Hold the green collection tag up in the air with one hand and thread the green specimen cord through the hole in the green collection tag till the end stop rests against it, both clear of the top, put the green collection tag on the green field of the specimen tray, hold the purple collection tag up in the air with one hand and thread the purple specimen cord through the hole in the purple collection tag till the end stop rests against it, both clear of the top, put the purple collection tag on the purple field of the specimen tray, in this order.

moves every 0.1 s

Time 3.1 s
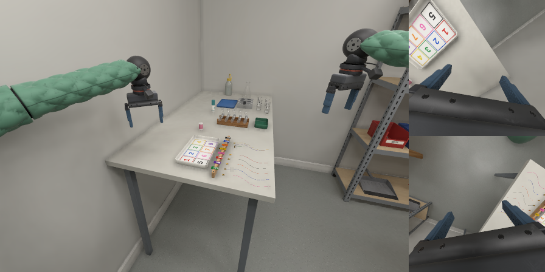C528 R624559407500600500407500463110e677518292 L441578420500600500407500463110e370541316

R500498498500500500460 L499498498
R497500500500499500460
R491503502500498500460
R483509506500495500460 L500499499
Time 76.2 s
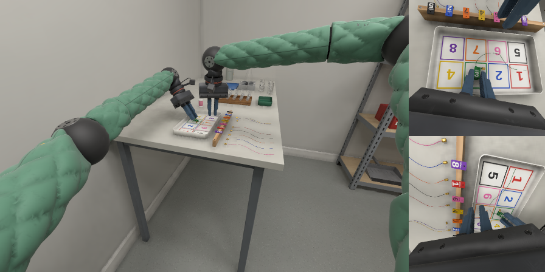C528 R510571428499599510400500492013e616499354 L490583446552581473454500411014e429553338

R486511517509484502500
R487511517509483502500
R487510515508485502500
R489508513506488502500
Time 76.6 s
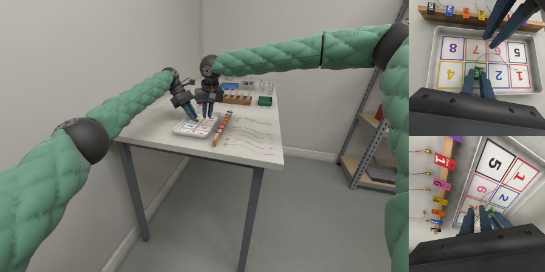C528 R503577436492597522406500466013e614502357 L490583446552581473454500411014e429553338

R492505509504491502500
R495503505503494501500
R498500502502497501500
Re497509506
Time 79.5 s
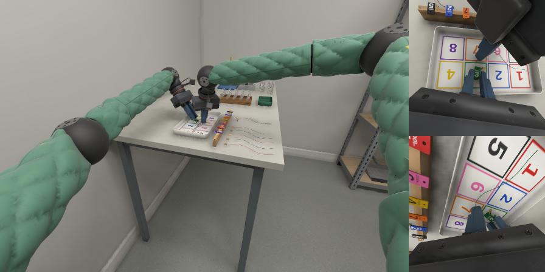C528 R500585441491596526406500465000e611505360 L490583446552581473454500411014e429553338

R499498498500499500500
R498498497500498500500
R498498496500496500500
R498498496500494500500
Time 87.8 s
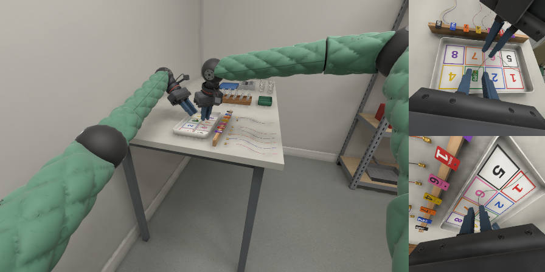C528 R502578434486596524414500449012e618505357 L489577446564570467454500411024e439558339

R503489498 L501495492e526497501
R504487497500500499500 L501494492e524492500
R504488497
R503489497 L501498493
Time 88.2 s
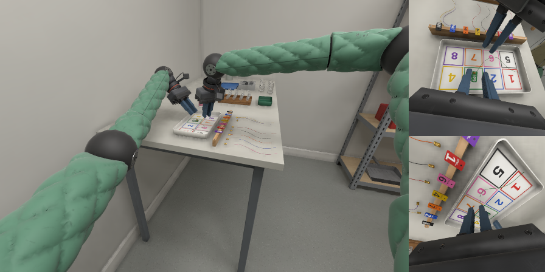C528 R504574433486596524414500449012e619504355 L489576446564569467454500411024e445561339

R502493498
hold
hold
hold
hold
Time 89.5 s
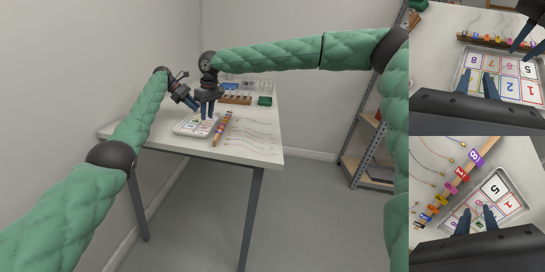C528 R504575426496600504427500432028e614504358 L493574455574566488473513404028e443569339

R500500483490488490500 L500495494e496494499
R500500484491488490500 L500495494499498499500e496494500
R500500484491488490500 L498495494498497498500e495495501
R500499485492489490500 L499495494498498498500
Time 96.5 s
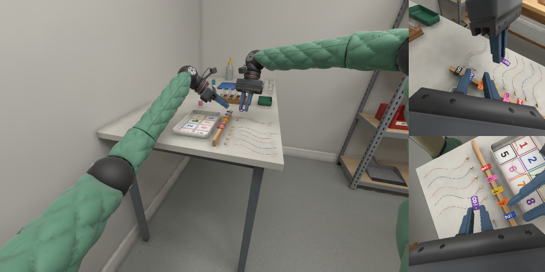C528 R544568435474587458415500553015e625504351 L528568448581559502503500400028e439581338

R511497512500519500500 L513496499501497499500
R512497512500519500500 L513497499500497499500
R512497512500520500500e508509500 L514497499500497499500e511495502
R511496511501519500500 L514496499500497499500
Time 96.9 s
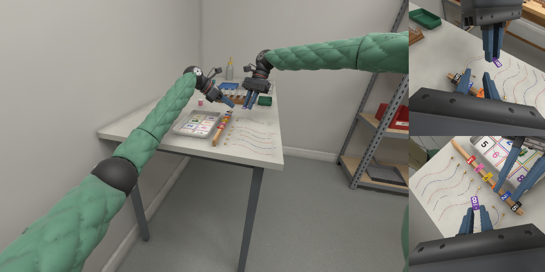C528 R549568441463587467434500575015e630506348 L534567449581558506507500400028e441581338

R512497511501519500500 L513495499500497499500
R512496511500519500500 L513496499500497499500
R512496512500519500500 L512496499501497499500
R512496513501519500500 L512496499500497499500e511494501
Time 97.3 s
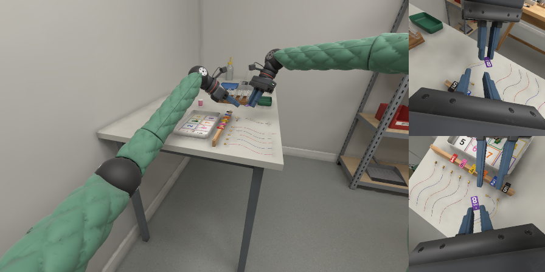C528 R553567446456587477455500589015e635506345 L540566449582557509511500401028e444581338

R513497512501519500500 L513496499500497499500e509492501
R511496510500517500500 L514496500501497499500e508489502
R509497508500514500500 L514497500e511489501
R506497506501510500500 L514497500500498500500e517490501
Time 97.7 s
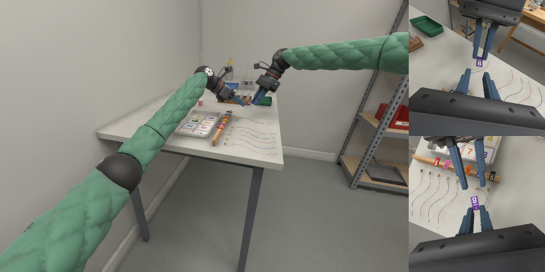C528 R559567451451587489478500598015e639506341 L546566450582556512515500401028e444578338

R503498502501506500500 L516497500e522491500
R501498500 L516498500e519486501
L514499500e515484501
L509497500e514487500
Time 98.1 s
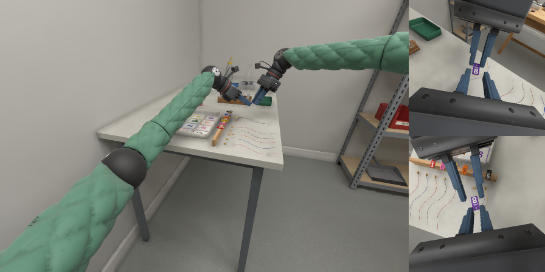C528 R559567452451587492484499599015e640506341 L553566450581557513516500401028e448574339

L505497500e515492499
L502498499e513494500
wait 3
R500498498
hold
L500498498
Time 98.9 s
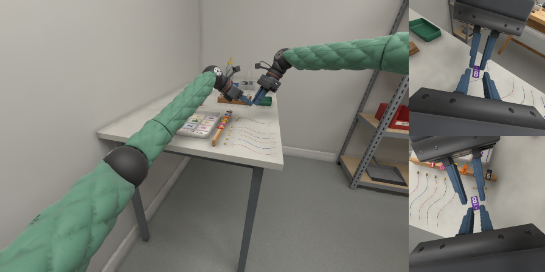C528 R559567452451587492484499599015e640506341 L554566451582556513516500401028e450573339

hold
L499498498500500499496
hold
hold
L500497498500500500496
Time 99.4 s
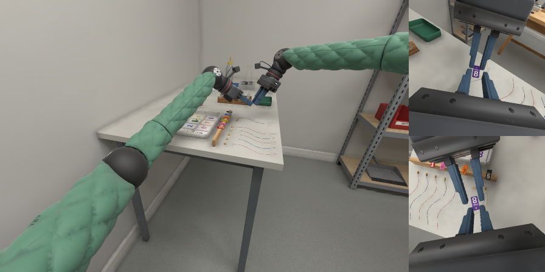C528 R559567452451587492484499599015e640506341 L554566451582556513516500401024e449574339

hold
L500498498501500500496
L499498498
L499498498500500500496
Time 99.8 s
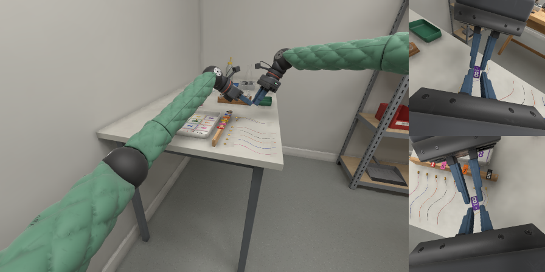C528 R559567452451587492483500599015e640506341 L554566451582556513516500401016e449574339

hold
L500498497500500500496
hold
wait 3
R499498500500501500510
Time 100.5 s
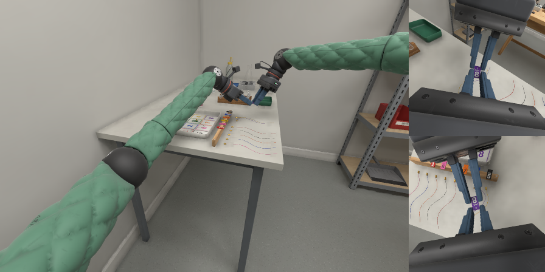C528 R559567452451587492483500599015e640506341 L554566451582556514516500401014e449574339

R499498500500501500507
hold
hold
hold
R500497498
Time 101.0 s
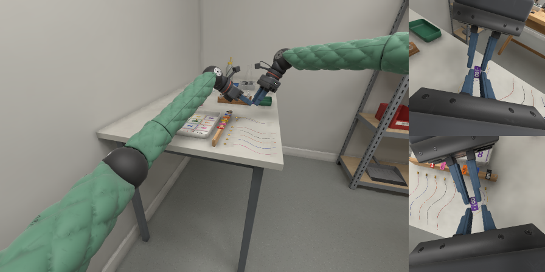C528 R559567452451587492484500599022e639506341 L554566451582556513516500401014e449574339

hold
hold
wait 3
R502499499 L497497498
R505499499 L495497498
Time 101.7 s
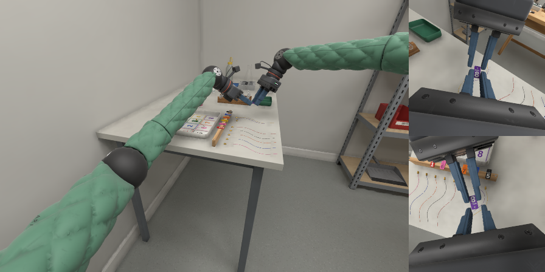C528 R560567452451587492484500599022e640506341 L554566451582556513516500401014e449574339

R507500499500498499500 L491498497
R507500499500496498496 L487498495
R502501499500493497500 L482498492501499499500
R497502498501489496500 L481498488501499497500
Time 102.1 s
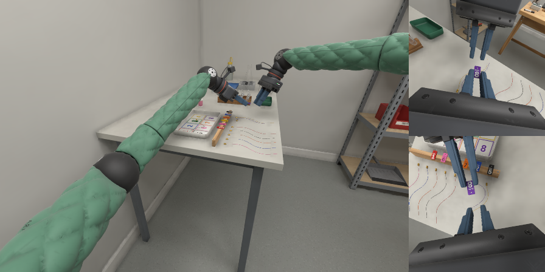C528 R562568452454588489478500598018e638506342 L549565449582556514517501401014e443577338

R492503497502486494500 L479499487501499497500
R488503497502484493500 L479499485501499497500
R487503497503484493500 L479499484501499496500
R487503497503484494500 L479499485501499496500e478519494
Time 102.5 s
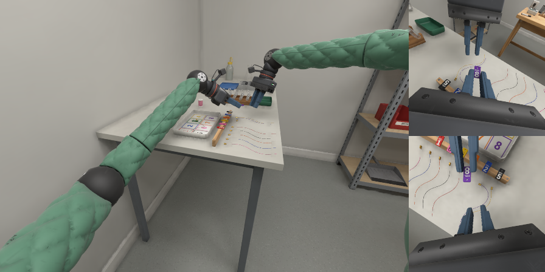C528 R558570452465592483457500590018e632504346 L540566443584551517519501402014e432588336

R487503497503484494500 L479499484502499497500
R487503498504484494500 L479499484502499497500
R487503498505483494500 L479500484501499497500
R487503498505483495500 L479499485501498497500
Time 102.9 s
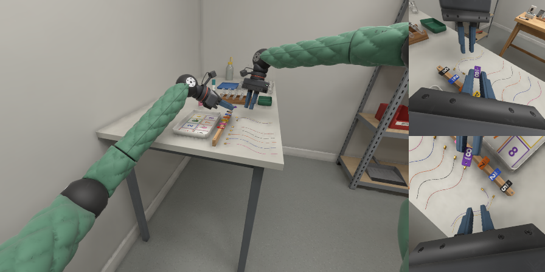C528 R552572451479596482433500575018e625501350 L530566436586546521522503402014e420595333

R487503498505484495500 L478499485501498497500
R487503499505484495500 L478499484502499496500
R486502499505483495500 L478500484502499496500
R487503499506484496500 L480500485501499497500
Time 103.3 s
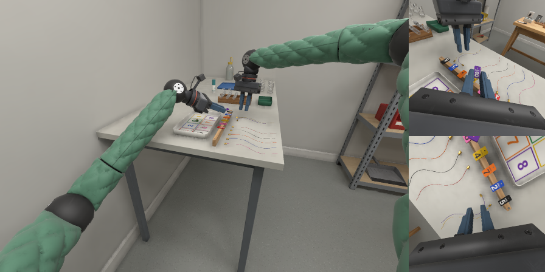C528 R547574451491598485417500556018e619499352 L521567430588541524525504403014e410604328

R488502499506486497500 L482499486501499497500
R489502499505487497500 L483499487501499497500
R491501499504490498500 L487499490
R495500499503494499500 L491499494501500499500
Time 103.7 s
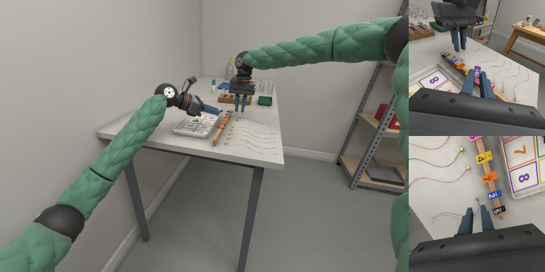C528 R543576452496599491409500541018e617498353 L515567426589538526526505404014e404610324

R498498499
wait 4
L500498498
hold
L500498498
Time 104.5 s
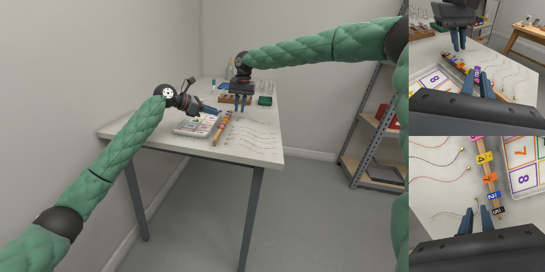C528 R543576452496600491408500540018e617498353 L514567425589538526526505404014e403611323

hold
hold
R499502496500496500500 L500498499
R498507493500492499500
R497514489500489499500
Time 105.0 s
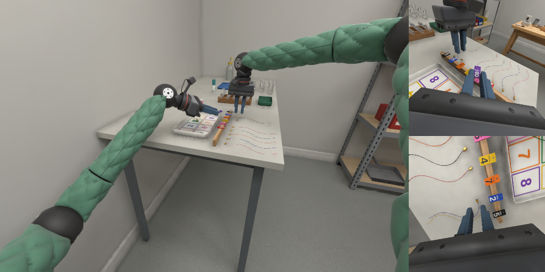C528 R542578451497600491406500534018e617498353 L515567425589538526526505404014e404611323

R496517487500487500500
R497516490500489500500
R498512494500493500500
R498508496
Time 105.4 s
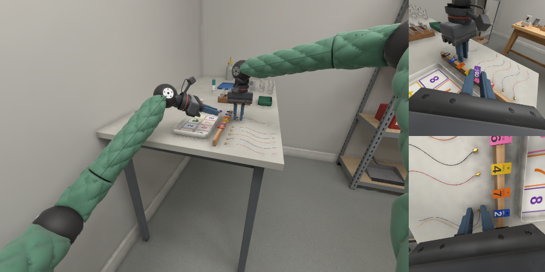C528 R541585447499600491402501519018e618501354 L515567425589538526526505404014e404611323

R499504498
hold
R500500499500500500496
hold
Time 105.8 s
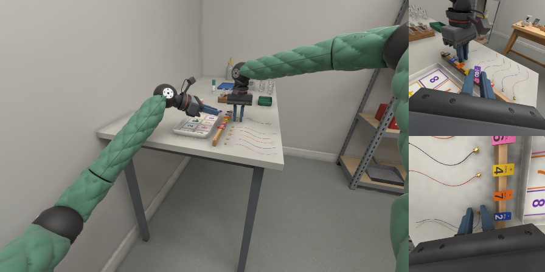C528 R541586447499600491402500519018e619501354 L515567425589538526526505404014e404611323

hold
hold
R500500499500500500496
hold
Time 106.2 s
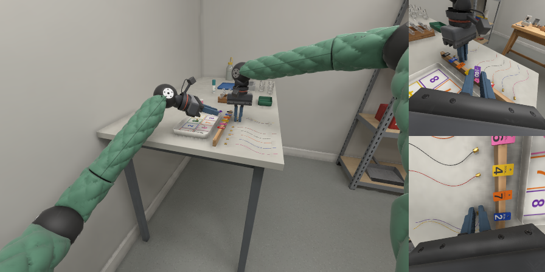C528 R541586447498600491402500519009e619502354 L515567426589538526526505404014e404611323

R500500499500500500497
hold
R500500499500500500497
hold
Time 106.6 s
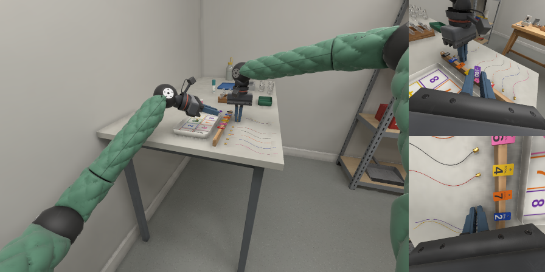C528 R541586447498600491402500519004e619502354 L515567426589538526526505404014e404611323

hold
R500500498500501499506
hold
R500500499500500500500
hold
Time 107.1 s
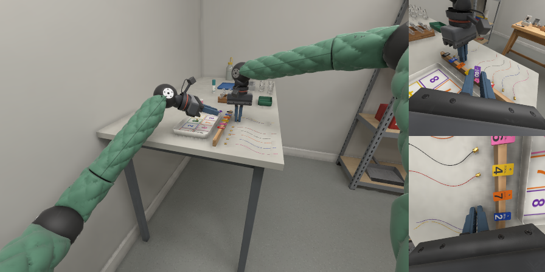C528 R541586447499600491402501519005e619501354 L515567426589538526526505404014e404611323

hold
hold
R500497499
R500494498
R499488498500501500500
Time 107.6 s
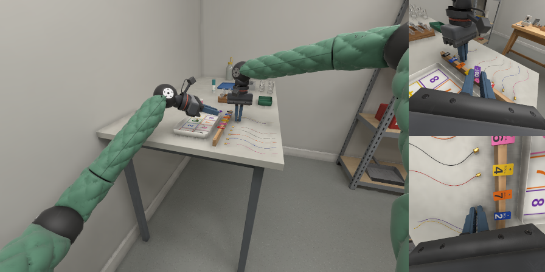C528 R541586447498600491402500519005e619501354 L515567425589538526526505404014e404611323

R499482498499502500500
R499478498498503500500
R499475497497505501500
R499473496496508501500
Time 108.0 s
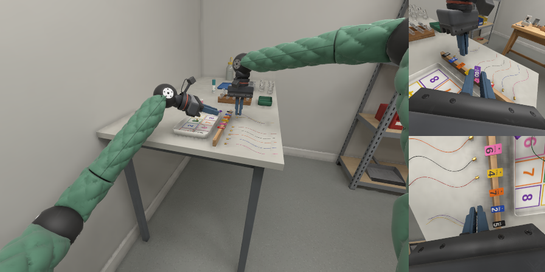C528 R541576446497599487403500525005e618499353 L515567425589538526526505404014e404611323

R498471496494511502500
R498471495493513502500
R498472495492515503500
R497472495492516504500
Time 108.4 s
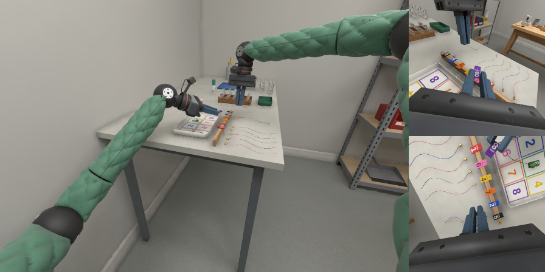C528 R540565445489597478410500545005e617496352 L515567425589538526526505404014e404611323

R496472495492516504500
R496471494492516505500
R496472495492516506500
R497473495493516506500
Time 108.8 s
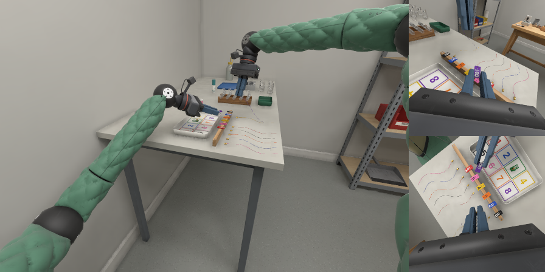C528 R538553443476593471424500565005e618494350 L515567425589538526526505404014e404611323

R496472496493517506500e506511504
R496471496494517507500e510517505
R496472496494516508500e509513503
R496472496494516508500e506507500
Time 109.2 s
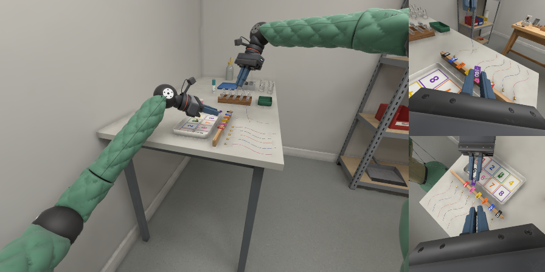C528 R537542442459586471442500581005e624498348 L515568425589538526526505404014e403611323

R495471496495517508500e507505498
R495474496496517508500e513514499
R496476496496516509500e515517500
R496479495496516510500e516514497
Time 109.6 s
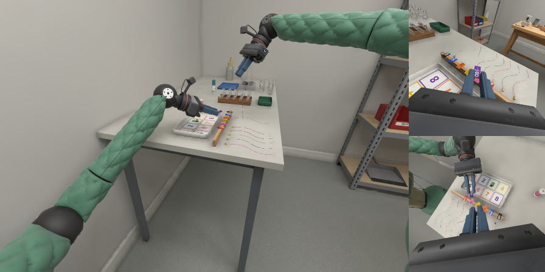C528 R535532441442578477464500593005e631501345 L514567425589538526526505404014e403611323

R495480494497515510500e516512494 L500499499
R495483492497515510500e519519495 L500498499
R495485492498516511500e522523494 L500498499
R496487493499516511500e522520491 L501498499
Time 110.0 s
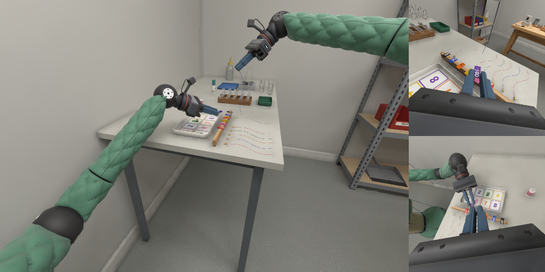C528 R533526438427568490487500599005e642507340 L515567426589538526526505404014e404611323

R496486492499515511500
R496487492500515511500
R496488492501516511500 L500499499
R496488492501515511500 L501499499
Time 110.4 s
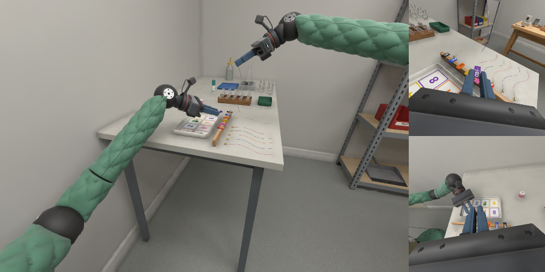C528 R532521436417555509510500599005e652513333 L515568426589538526526505404014e404611323

R497488492502515511500
R497488493502515511500 L500498499
R497487493503514510500 L501498499
R498489493503513509500
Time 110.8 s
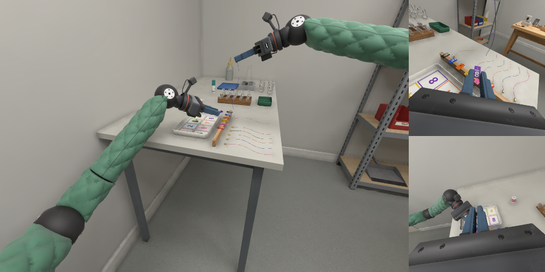C528 R530516433413540529532500595005e660518326 L515568426589538526526505404014e404611324

R498490494503512508500 L501499499500499500500
R499492495503509506500 L501498499
R498493495503507505500 L501498500
R499495496502505503500 L501498500
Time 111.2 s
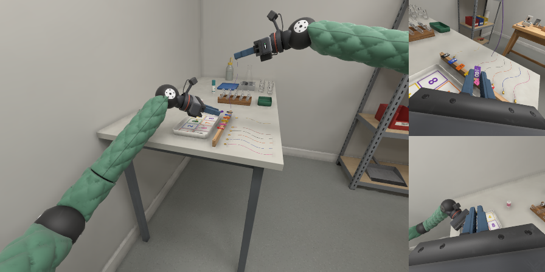C528 R530514432415531542544500590005e664520321 L516568426589538526527505404014e404611324

L502498499
R499497498500501501500 L502498499500500501500
L502498499
L502498499
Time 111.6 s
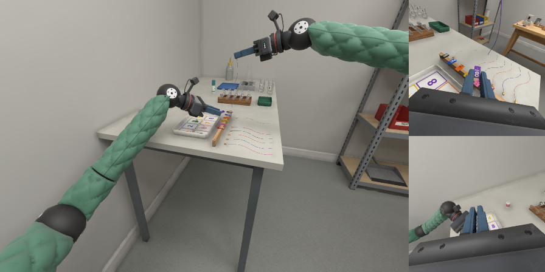C528 R530513432415530543545500589005e665520320 L517568426588539526527505404014e405610324

R500498498 L502498499
L502498500
L502497500
L502497499
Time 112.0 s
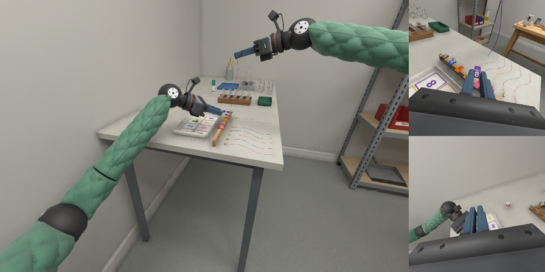C528 R530513432415530543545500589005e665520320 L518567427588539526527505404014e406610325

L502498499
Le502497502
L501498499
hold
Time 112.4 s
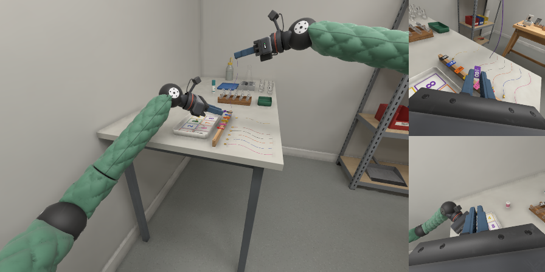C528 R530513432415530543545500589005e665520320 L519567427588539526527505404014e405609325

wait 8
R499498498
hold
L499498499
R499499498
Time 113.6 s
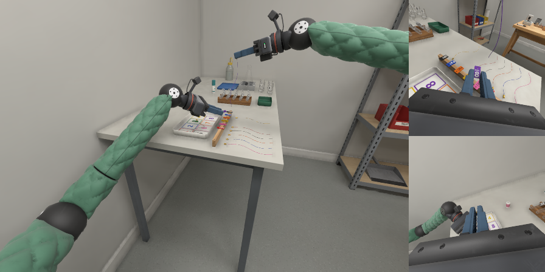C528 R530513432415530543545500589005e665520320 L519567427588539526527505404014e405609325

hold
R499498498 L500498499
L502497497501500500500
L504496495
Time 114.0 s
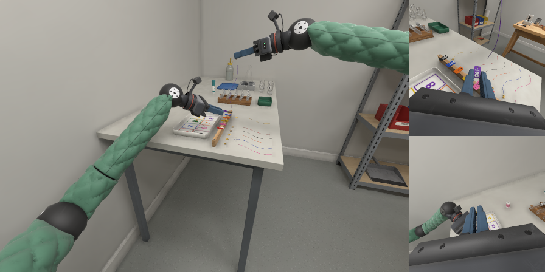C528 R530513432415530543545500589005e665520320 L520567426588539527527506404014e406609325

L508495492501500498500
L510493490501501497500
L509494490
L506495493501500499500
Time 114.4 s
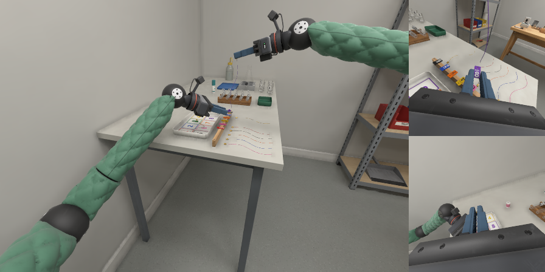C528 R530513432415530543545500589005e665520320 L523565423589536526526506404014e407610325

L503496496
L501497498500500499500
hold
hold
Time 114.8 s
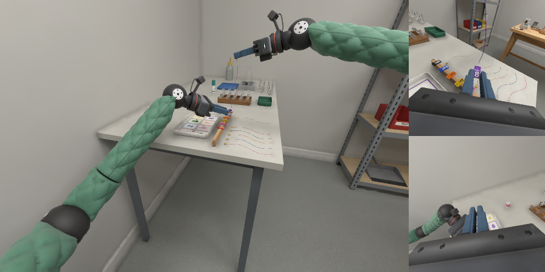C528 R530513432415530543545500589005e665520320 L524565423590535527526506404014e407611325

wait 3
L501498499
L502497499
L504496499
L504495500
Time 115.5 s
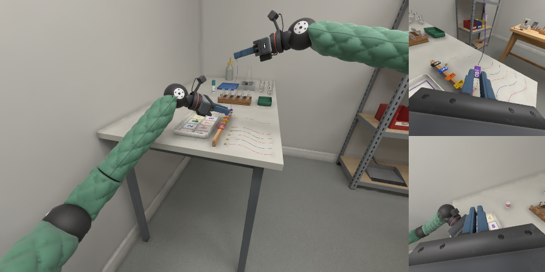C528 R530513432415530543545500589005e665520320 L525564423590535527526506404014e408611325

L502494499
L498495499
L496495498
L496495498
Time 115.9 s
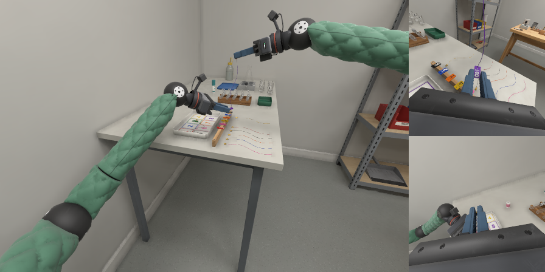C528 R530513432415530543545500589005e664520320 L525563423590535527526506404014e408610326

L496495498
L496495498
L497494498
L497493498
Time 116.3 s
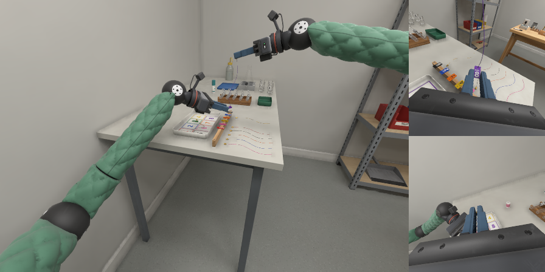C528 R530513432415530543545500589005e665520320 L524562423590535527526506404014e407609325

L497492497500500501500
L496490496499500502500
L495487495498500503500
L494485495498500503500
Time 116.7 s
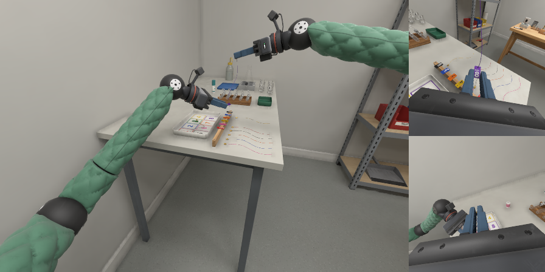C528 R530513432415530543545500589005e665520320 L522557421588539526526505404014e406605326

L496484496496500505500
L498483498494500508500
L501484497494500510500
L503485496494500510500
